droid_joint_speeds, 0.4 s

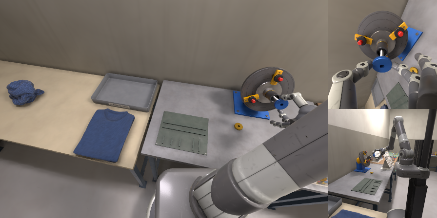R joints 60 23 -13 122 66 75 11, 443 -409 1135, 88 5 -47, -45 -16 -88, 49, tips 0 -38 176, 30 95 176, 0 34 178, -30 95 176. Torso joints 835. Base. Head 0 54. Camera 13 156 1695, 59 0 -81, 0 -100 0

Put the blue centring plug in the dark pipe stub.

[-0.01, 0.01, 0.00, -0.01, 0.01, -0.01, 0.00, 0.78, 0.000, 0.000, 0.000, 0.000, 0.000, 0.000, 0.000, 0.000, 0.000, 0.000, 0.000, 0.000, 0.000, 0.000, 0.000, 0.000, 0.00, 0.00]
